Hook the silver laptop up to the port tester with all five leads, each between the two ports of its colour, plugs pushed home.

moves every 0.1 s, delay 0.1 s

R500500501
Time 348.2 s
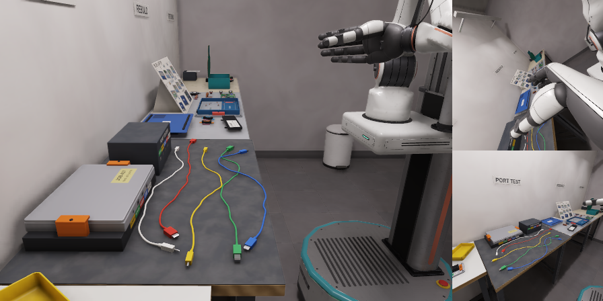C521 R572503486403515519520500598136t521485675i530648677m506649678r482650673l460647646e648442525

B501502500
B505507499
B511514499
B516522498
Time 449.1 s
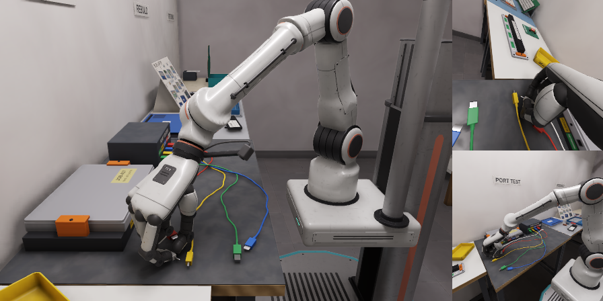C521 R477600380501600499438499421000t524552655i527580657m509564589r486561580l469559572e566490468

R497499504500500499500t500495500i499506500m500499505r500499502l500499502
R494500507t500497500m500499508r500497508l501497507
R494502507499501499500m500499508r500498505l501498505
R495504506499501499500m499500509r500498509l502497505
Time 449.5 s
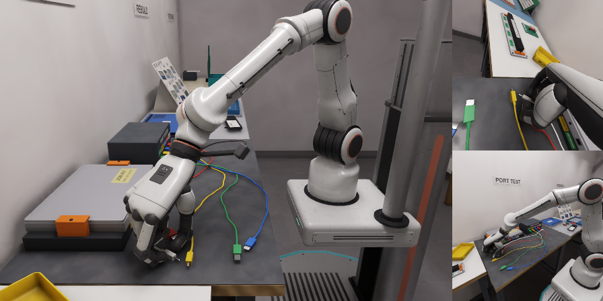C521 R475600381502600499438500421006t524547655i526586657m509562595r486559585l469557577e565491468

R498505504m499500508r500498507l501498504
R500504502i499500500m500500503r500499507l501498504
Rm500500503
Rl500500502
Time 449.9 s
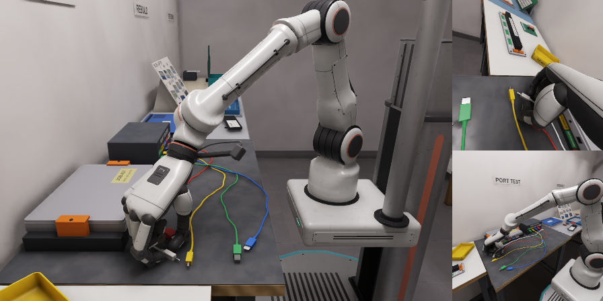C521 R474601382502600498438500422006t524547654i525586656m509562603r486557593l470554582e563491468

R501503501500500499500i499501501l500501502
Rt501500500
Rm500500501
Rt501503500i500499501
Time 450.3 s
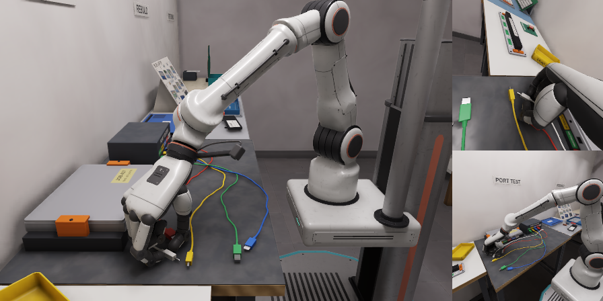C521 R474601382503600497438500422006t524547654i525586656m509562605r486558594l470555584e563491468

Rt500505500i500496501
hold
R502503502t500503500i500496501
Rt500503500i500496500
Ri500495500
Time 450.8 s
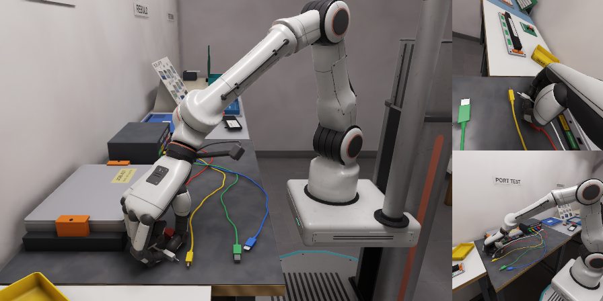C521 R474601382503600497438500422000t524551654i525584656m509561605r486558594l470555584e563491468

Rt500498500
Rt500501499i500498499
Rt501507497i501494497m500500496r500500496l501501497
Rt502513494i502490495l501501496
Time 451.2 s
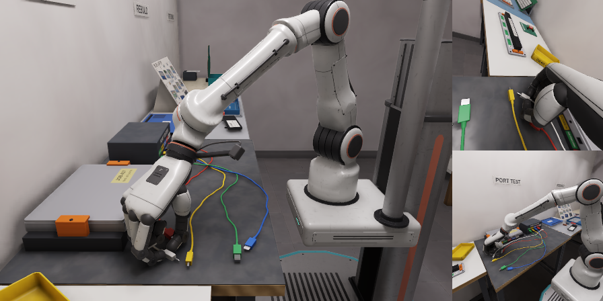C521 R474601382503600497438500422000t524551654i526581656m509561605r486558594l470555584e563491468

Ri502490495m500500495r500500496
Rt502511495i502489495m500500495r500500496l501501496
Rr500500496
Rm500500496r500501496l501501497
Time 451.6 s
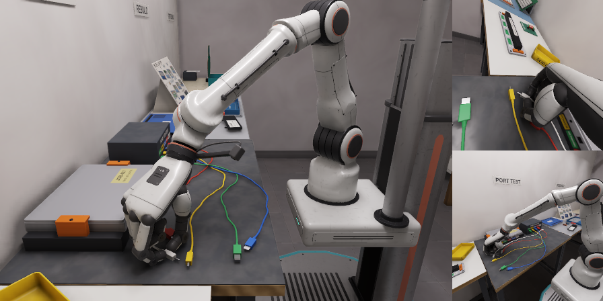C521 R474601382503600497438500422000t525554653i526581655m509562599r486558589l470556580e563491468

Rm500500496r500501496l500501497
R502497502
R502491503499501500500m500500496r499501496l500501497
R502484506495505501500
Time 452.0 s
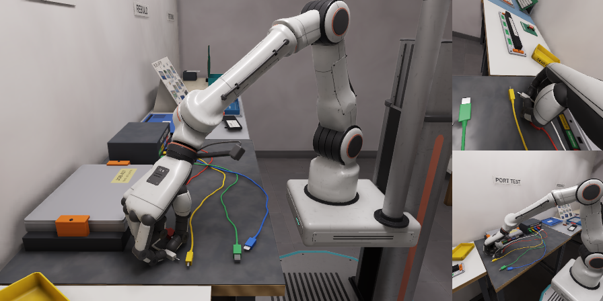C521 R474601382503600498438500422000t525553654i526580655m509562594r486558584l470558575e563491468

R503481510491511502500t501512494m500501497r499501497l500501498
R503483514488517503500
R502487516485522503500m500502498r500502498l500501499
R502489518485524504500
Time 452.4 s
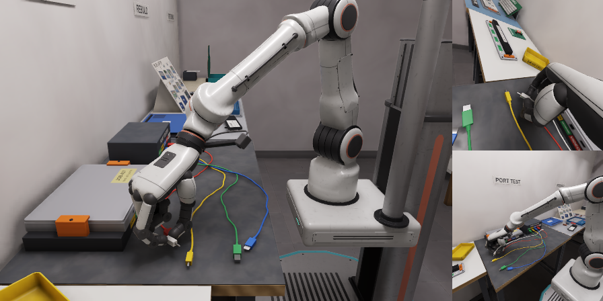C521 R475594385499599485426490433000t524554654i526580656m509563591r486559581l469559573e571488474

R502491519485525504500
R502492520485525504500
R501494522485526504500
R501495522486526505500
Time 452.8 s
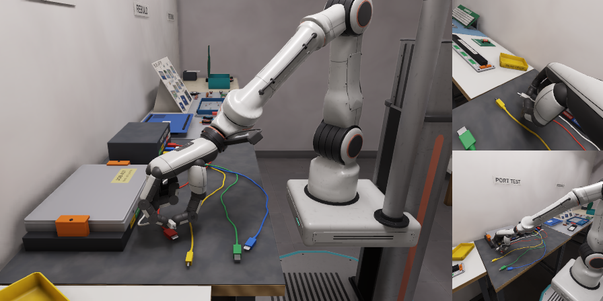C521 R474589392485593465409474469000t524554654i526581656m509564589r486561580l469560572e583486482

R500496523488527504500
R500496522490527503500
R500497522492528502500
R500497522493529501500
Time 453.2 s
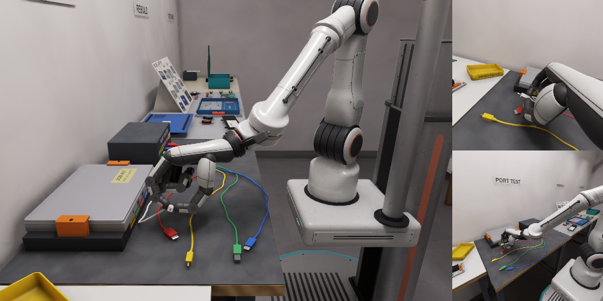C521 R473586401464583458407466513000t524554654i526581656m509564589r486561580l469560572e588486486

R499497521495530499500
R499498520497529497500
R499498518497529495500
R498498517496529493500
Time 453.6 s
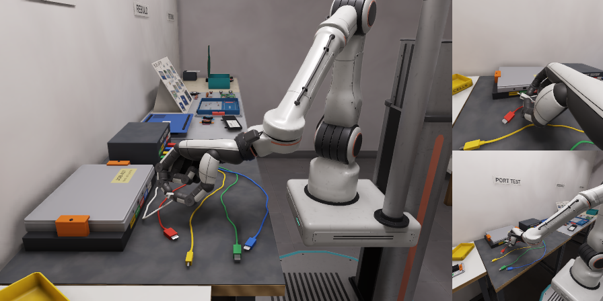C521 R472585412448580470422470555000t524554654i526581656m509564589r486561580l469560572e585486483

R498498516496529492500
R498499516495529492500
R497499515495528491500
R496499515494527490500
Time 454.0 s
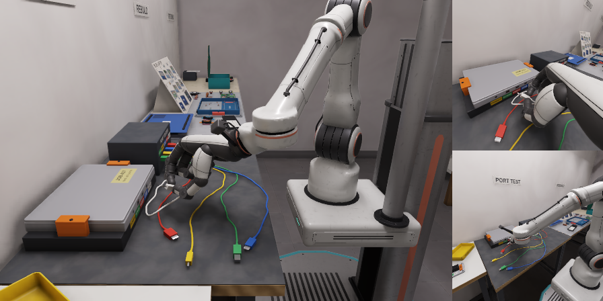C521 R472585421448584488450482585000t524554654i526581656m509564589r486561580l469560572e579487475

R496499515493527490500
R496499517492527490500
R494499519492526490500
R492502529494519492500
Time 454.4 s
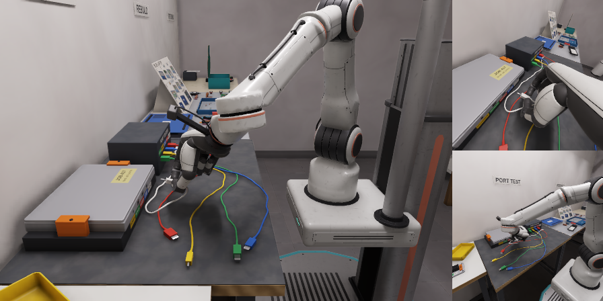C521 R472585428458591498487496599000t524554654i526581656m509564589r486561580l469560572e571489468

R490506538496512495500
R490510536498506498500
R490511526
R492509514t503512495
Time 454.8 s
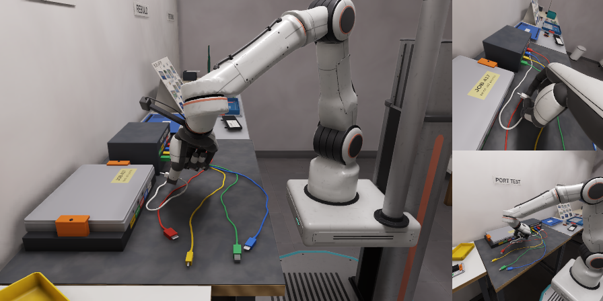C521 R468588442466594500508503600000t524554654i526581656m509564589r486561580l469560572e567490469

R496506506
hold
R500500500
hold
